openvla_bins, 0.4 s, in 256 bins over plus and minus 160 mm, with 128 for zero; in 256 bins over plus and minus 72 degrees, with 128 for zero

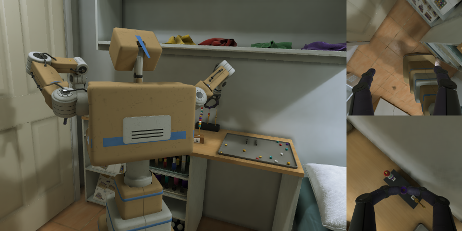R 260 -53 1712, -22 73 65, 93 -3 36, 11, tips 0 -15 129, 0 13 130. L -514 32 1302, -5 97 25, 91 -5 41, 126, tips 0 75 146, 0 -74 147. Base. Camera 521, 5 -97 -25

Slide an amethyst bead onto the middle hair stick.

126 149 132 128 128 128 0 128 128 128 128 128 128 128 128 128 128 128 128 255 128 128 128 128 128 128 128 128 128
